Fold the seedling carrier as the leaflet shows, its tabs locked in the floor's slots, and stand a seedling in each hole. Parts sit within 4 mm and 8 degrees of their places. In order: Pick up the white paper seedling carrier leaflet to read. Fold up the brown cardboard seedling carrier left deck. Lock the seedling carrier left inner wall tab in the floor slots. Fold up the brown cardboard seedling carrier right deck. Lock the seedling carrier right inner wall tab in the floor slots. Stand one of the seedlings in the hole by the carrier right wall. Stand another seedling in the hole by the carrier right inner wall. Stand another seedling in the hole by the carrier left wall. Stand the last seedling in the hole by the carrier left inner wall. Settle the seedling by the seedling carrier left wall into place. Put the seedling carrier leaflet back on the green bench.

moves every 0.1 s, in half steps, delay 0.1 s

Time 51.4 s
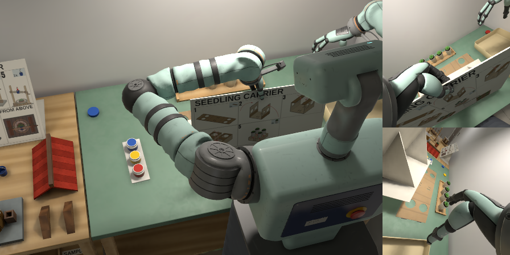C553 R617762523500600500402500520081t513490603i518589604m503590605e674733458 L554750468541588476522465409000t513466604i518457605m504455604e470715435

hold
hold
hold
L485496495
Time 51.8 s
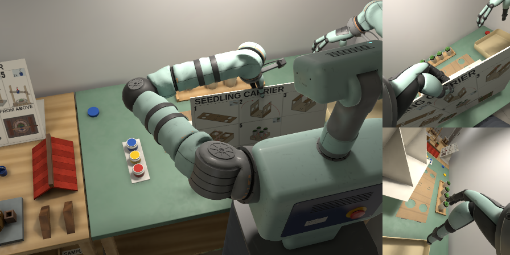C553 R617762523500600500402500520081t513490603i518589604m503590605e674733458 L554748468541588475522464409000t513466604i518457605m504455604e470714435

L471496493500496500500
L454496492500492500500
L438496490500488500500
L422496487500482500500
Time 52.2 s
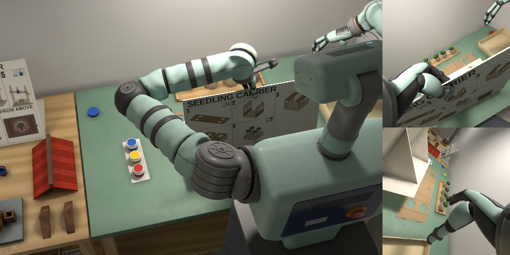C553 R617762523500600500402500520081t513490603i518589604m503590605e674733458 L544748467542588478527464411000t512466604i518457605m504455604e463713429

L413496484500474500500t505475488e446494439
L406496484500466500500
L404496486500460500500
L404496484499458502500
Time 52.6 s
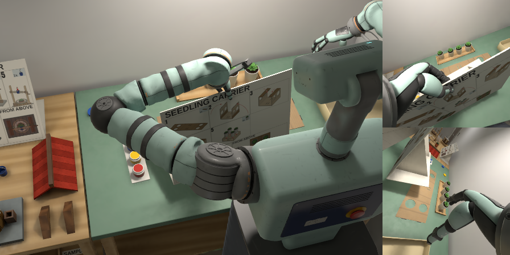C553 R617762523500600500402500520081t513490603i518589604m503590605e674733458 L524748465547588489548464420000t513466604i518457605m504455604e450710414

L404496484499458502500
L402498485500458500500
L402496485500458500500
L404496484499456502500
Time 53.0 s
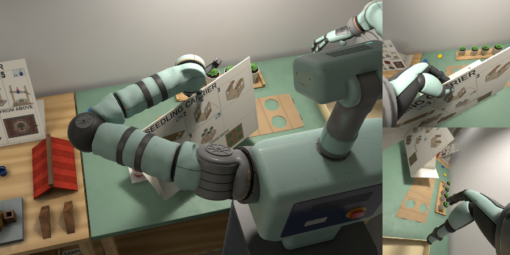C553 R617762523500600500402500520081t513490603i518589604m503590605e674733458 L503748463548588505571464439000t513466604i518457605m504455604e443703396

L404496484499456502500
L404498484500458500500
L406496484500458500500
L406496484499456502500
